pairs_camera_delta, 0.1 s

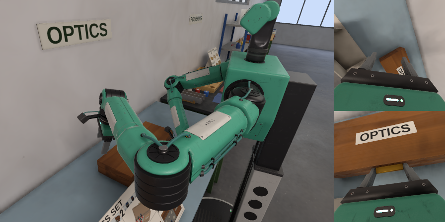R -47 235 1133, -67 43 61, 46 -40 79, 80. L -250 123 777, -35 76 54, -40 -64 65, 74. Base. Camera 829, 6 -87 -48

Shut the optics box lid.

R: position x=+3 y=+6 z=+3 rotation rx=-0.4 ry=+0.3 rz=-0.7 grip=-12 | L: position x=-1 y=+1 z=+0 rotation rx=-0.1 ry=+0.0 rz=+0.0 | base forward=+0 left=+0 turn_left=+0.0
